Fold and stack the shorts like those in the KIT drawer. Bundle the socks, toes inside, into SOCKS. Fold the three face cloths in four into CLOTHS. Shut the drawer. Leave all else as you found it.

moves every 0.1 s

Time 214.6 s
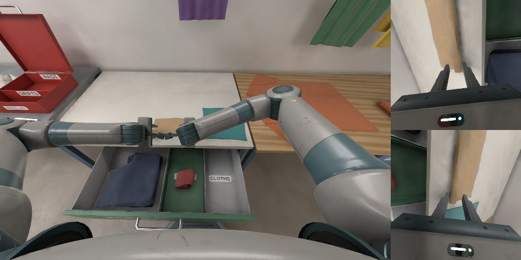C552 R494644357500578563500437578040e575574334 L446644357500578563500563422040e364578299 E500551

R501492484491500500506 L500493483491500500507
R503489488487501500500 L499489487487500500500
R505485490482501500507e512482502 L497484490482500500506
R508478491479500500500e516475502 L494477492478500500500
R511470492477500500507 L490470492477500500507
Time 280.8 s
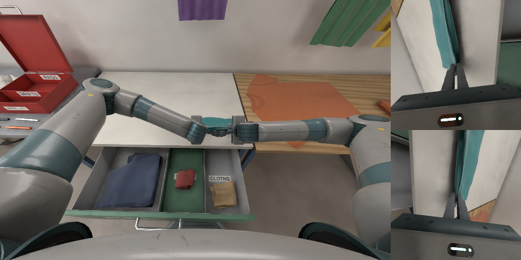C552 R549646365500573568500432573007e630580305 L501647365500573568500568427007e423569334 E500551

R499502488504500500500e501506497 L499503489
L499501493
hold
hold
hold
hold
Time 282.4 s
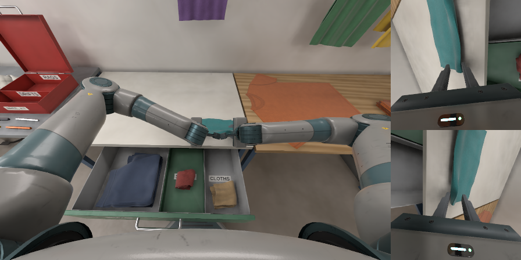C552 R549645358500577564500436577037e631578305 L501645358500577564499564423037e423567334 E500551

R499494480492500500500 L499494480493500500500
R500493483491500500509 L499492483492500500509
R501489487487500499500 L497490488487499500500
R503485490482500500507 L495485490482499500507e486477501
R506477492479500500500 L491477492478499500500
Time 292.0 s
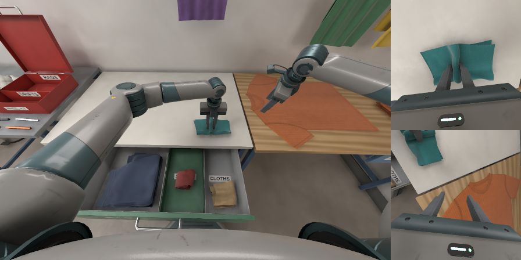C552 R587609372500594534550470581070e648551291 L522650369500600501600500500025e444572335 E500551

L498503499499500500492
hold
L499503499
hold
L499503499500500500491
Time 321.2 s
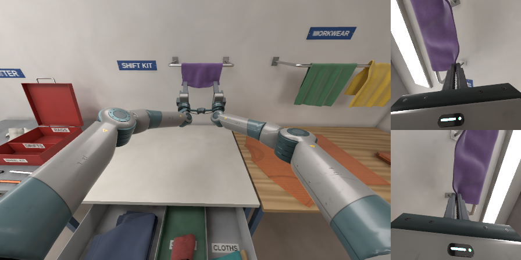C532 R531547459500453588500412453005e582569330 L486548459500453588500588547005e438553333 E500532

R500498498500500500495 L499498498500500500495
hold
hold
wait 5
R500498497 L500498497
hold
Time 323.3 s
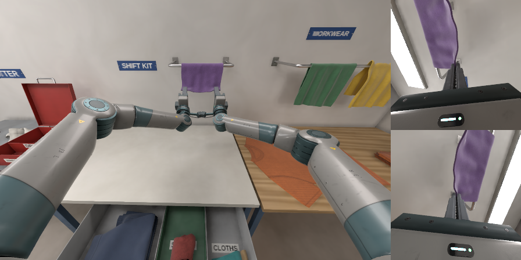C532 R532553446500466594500406466003e594568327 L486554447500466594500594534003e426544331 E500532

R501511471488500500500 L499510470488500500500
R500512469484500500500e521486493 L499512469484500500500
R501513466481500500500e521480493 L499514467480500500500
R500515464479500500500 L499514464479500500500
R500516463478500500500 L499516463478500500500e482473489
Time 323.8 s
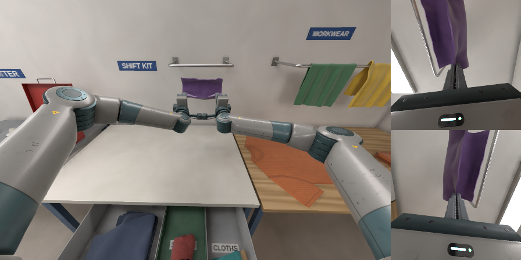C532 R532559434500488599500401488003e604563323 L485559434500488599500599512003e417536328 E500532

R500517464477500500500 L499517464478500500500e486473489
R500517466477500500500 L499517466478500500500
R500518468477500500500 L499518468477500500500
R500519470477500500500 L499519470477500500500
R500519473476500499500 L498519473476499500500
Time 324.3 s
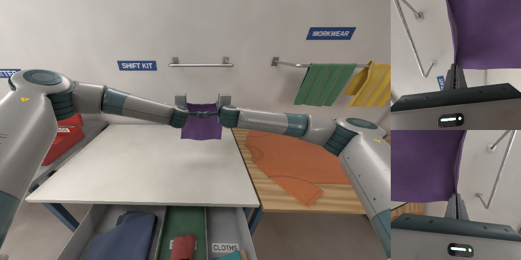C532 R532566421500519598500402519003e610555321 L485566421500519598500598481003e411525324 E500532

R500520474476500499500 L499520474476500500500
R500520475476500500500e499479499 L500521475475500500500e499482493
R500521476476500500500 L499521476476500500500e500482493
R500521477475500500500 L499521477476500500500
R500522478475500500500 L499521478476500500500
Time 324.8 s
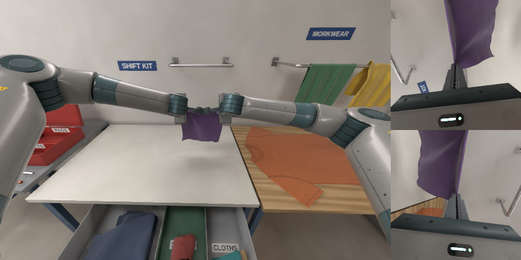C532 R532575412500550587500413550003e610547320 L484575412500549587499587451003e410518320 E500532

R500521479475500500500 L500521479475500500500
R499521481476500500500 L500521481475500500500
R500520483476500500500 L500520483476500500500
R500519484477500500500 L500519484477500499500
R499518486478500500500 L500519486478500499500
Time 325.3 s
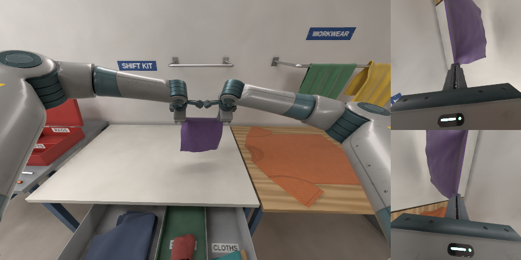C532 R533584405500575566500434575003e607544321 L484584406500575566500566425003e411516320 E500532

R499517486479500500500 L500518487479500500500e511507506
R499517487480500500500 L500517488480500500500
R500516488480500500500 L500517488480500500500
R500516489480500500500 L500516488480500500500
R500516489480500500500 L500516489480500500500
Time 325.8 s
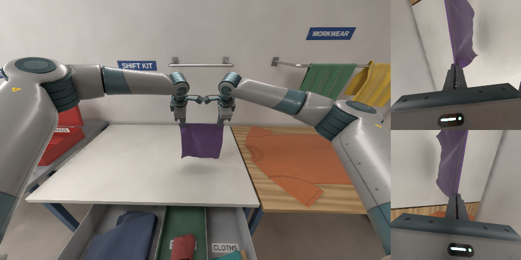C532 R532590401500589545500455589003e602543323 L484590402500589545500545411003e415519322 E500532

R499516489480500500500 L500516489480500500500
R499515490480500500500 L499515490480500500500
R500513491481500500500e472502511 L500513491481500500500
R500509493486500499500e477500508 L500509493486500500500
L500505495
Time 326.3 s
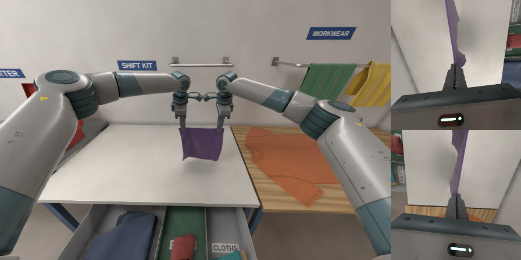C532 R532597398500598519500481598003e593544326 L484596398500598520500520402003e422526326 E500532

hold
hold
hold
hold
hold
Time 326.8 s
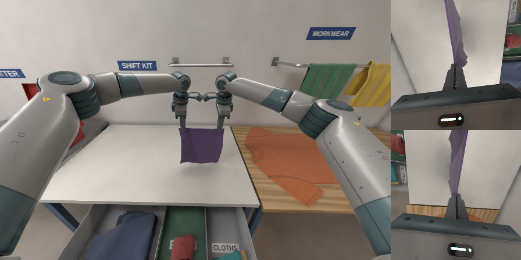C532 R533597398500598517500483598003e592544327 L485597398500598518500518402003e423526327 E500532

hold
R500500500 L500500500
hold
hold
L499499499
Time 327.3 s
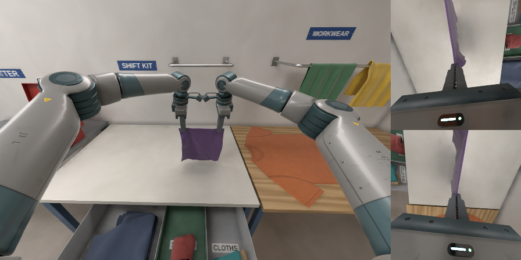C532 R533597398500598517500483598003e592544327 L485597398500598518500518402003e423527327 E500532

hold
hold
hold
E500503
E500520
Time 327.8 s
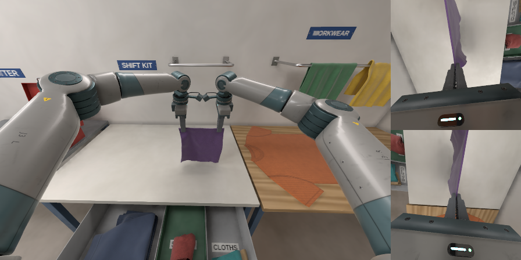C532 R533597398500598517500483598003e592544327 L484597398500598518500518402003e423526327 E500532

E500545
E500565
E500565
E500545
hold
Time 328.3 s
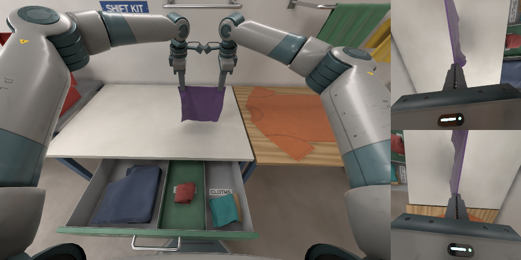C548 R532590401500598517500483598003e592537330 L484590401500598518500518402003e423519329 E500548

hold
hold
hold
hold
hold
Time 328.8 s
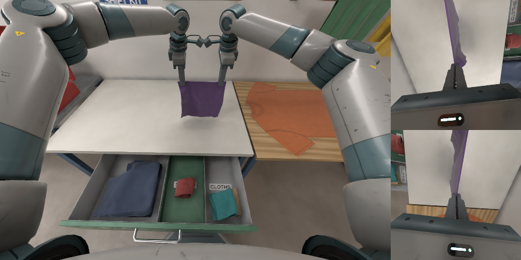C549 R532589401500598517500483598003e592536330 L484589401500598518500518402003e423519329 E500549

hold
hold
hold
hold
hold
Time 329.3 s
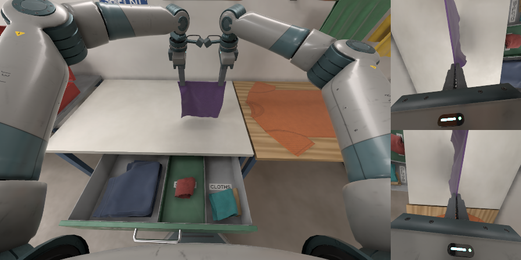C549 R532589401500598517500483598003e592536330 L484589401500598518500518402003e423519329 E500549

hold
hold
hold
hold
hold
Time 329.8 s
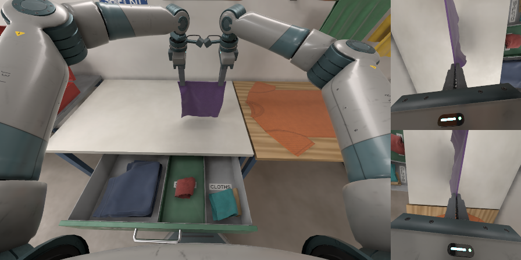C549 R532589401500598517500483598003e592536330 L484589401500598518500518402003e423519329 E500549

hold
hold
R499505493 L500505494
R499511488 L500511488
R500516483 L500516483e493504500
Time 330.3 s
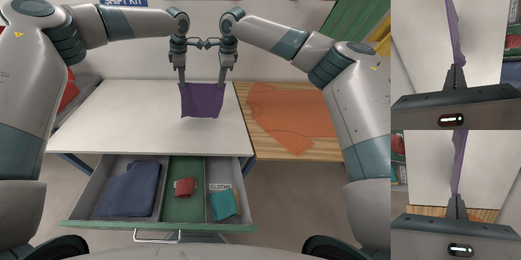C549 R532592399501598518500482598003e593537330 L484592400500598518500518402003e422519329 E500549

R500517481 L500517481e492504500
R500518480 L500518480e492504500
R500518480 L499518479
R500518479500500501500 L499519479
R500519478501500501500 L499519478501500499500
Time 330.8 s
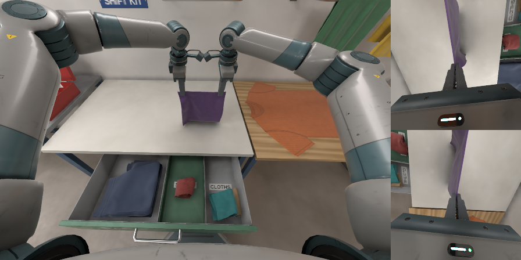C549 R532600392500598518500482598003e599542328 L484599392500598518500518402003e417520329 E500549

R500518476 L500519476
R500519475501500500500 L499519475502500500500
R499519474501500500500 L500519474
R499520473502500500500 L499519474501500500500e493503499
R500519473 L500519473501500500500
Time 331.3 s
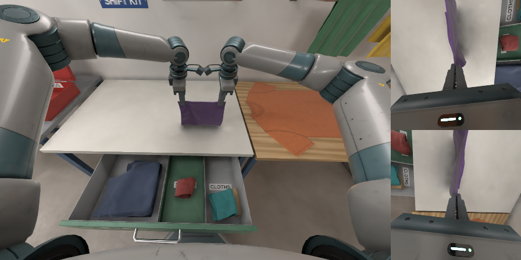C549 R532607383500598520500480598003e605547326 L484607384500598521500521402003e412521328 E500549

R500519473502500500500 L500519473502500500500
R500518473 L500519472
R500518473502500500500 L500518472502500500500
R499517473e509507496 L499517473
R500517474501500500500e508508496 L499517474502500500500e496505500
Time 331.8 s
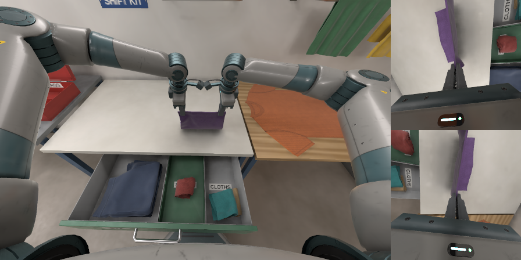C549 R532615372500597524500476597003e610551324 L484615372500597524500524403003e409522327 E500549

R500516474 L499517475e496505500
R500516474 L500516475500500500500
R500515475499500500500 L500515475
R500515475 L500515475498500500500
R500515475498500500500 L499514475
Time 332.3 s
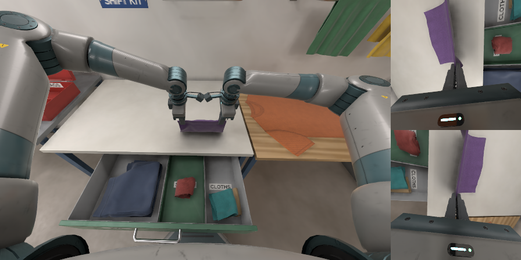C549 R532621363500597523500477597003e613554322 L484621364500597524500524403003e408524327 E500549

R499514475 L499514475498500500500
R499513475 L499514475
R500513475498500500500 L500513476498500500500
R500513476 L500513476
R500512478 L500511477498500500500e501505502
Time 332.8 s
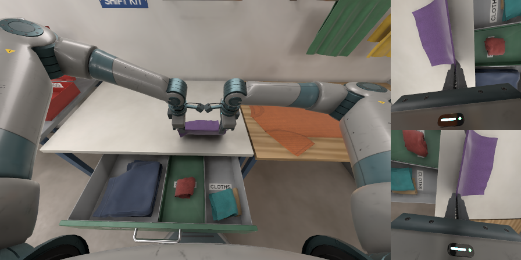C549 R532627353500598521500479598003e615558321 L484627353500598522500522402003e407527328 E500549

R500508484 L500508483
hold
hold
hold
hold
R499499505497499500500 L498500504498500500500
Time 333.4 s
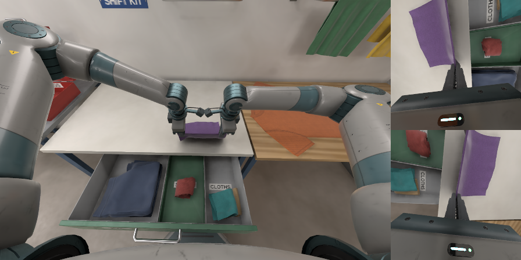C549 R532629350500598521500479598003e616560320 L484629350500598521500521402003e408527328 E500549

R498499511495499500500 L498500510495499500500
R497500517493499500500 L497500515493499499500
R497501519493499500500 L497501517493499499500
R497502519493499500500 L497502517493499499500
R497502518493499500500 L498502516493499500500
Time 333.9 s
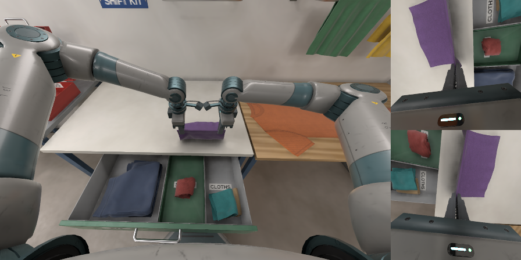C549 R532630355500599513499486599003e613559322 L483630355500599514501514401003e407530329 E500549

R498502518493499499500 L498502516493499500500
R498503518493499499500 L498502516493499500500
R498503518493499500500 L498503516493498500500
R499504518493499500500 L499504516493498500500
R499504518493499500500 L499504516493498500500
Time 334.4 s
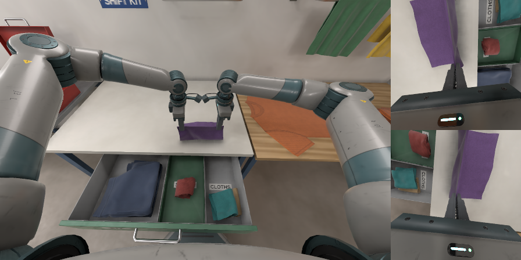C549 R531632364500600502497498600003e607560325 L483632363500600503503503400003e409534330 E500549

R500505518493498500500 L500506516493499500500
R500507519493498500500 L500508516492499499500e514516506
R500509519493498499500e478503509 L500509516492499499500
R500511519493499499500 L500511516493499499500
R500512519493499499500 L499512516493499500500
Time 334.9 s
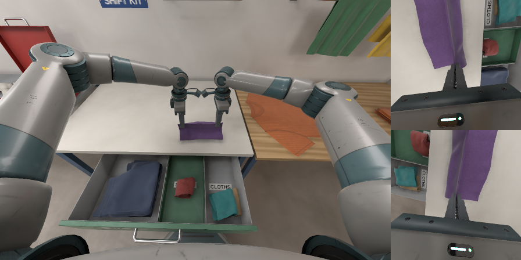C549 R531635372500600492495508600003e600561328 L483635370501600491505491400003e414539332 E500549

R500512518493499499500 L499512516493499500500
R499513516493499500500 L500513515493498500500
R500512515493499500500 L500512514493498499500
R500512514493499500500 L500512512493499500500
R500510513494499499500 L500510512494499500500
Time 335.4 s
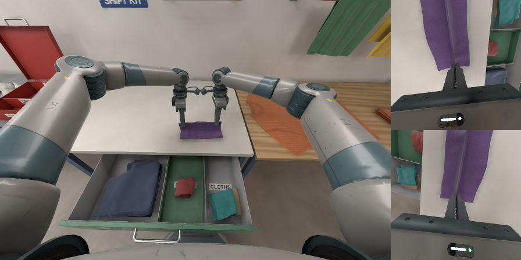C549 R531640379501598481494519598003e590564331 L483640376501598481507481402003e421547334 E500549

R500510512495499499500 L500510511495500500500
R500509511495500499500 L500509511495500500500
R500509510495500499500 L500509510495500500500
R500508509495500499500 L500508509495500500500
R500508508496500499500 L500508508496500499500
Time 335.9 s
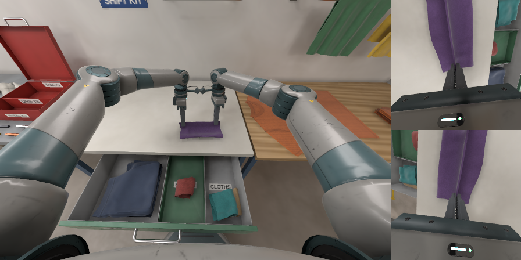C549 R531644383502597474493526596003e579567333 L483644380501597474507474404003e429554335 E500549

R500508508496500500500 L499508507496500499500
R500508507496500500500 L499508507496500500500
R500507506495500500500 L500508506495500500500
R500506505496500499500 L500507505495500500500
R500504502497500499500 L500504503
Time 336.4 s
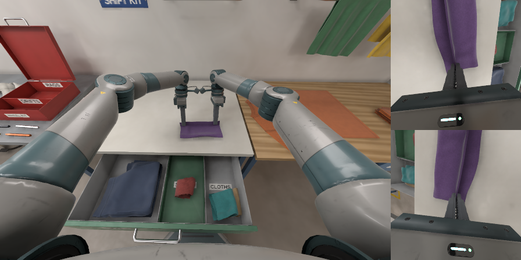C549 R531648387502594467494533594003e568569334 L483648384502594467506467406003e438561335 E500549

hold
hold
hold
hold
hold
hold
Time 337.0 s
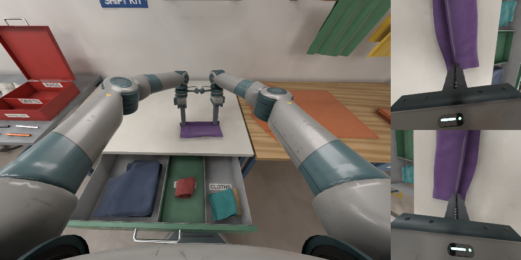C549 R531648388502594466494534594003e565570334 L483648385502594466506466406003e440562335 E500549

hold
R500498497 L500499497
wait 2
L499498497
R500499497
hold
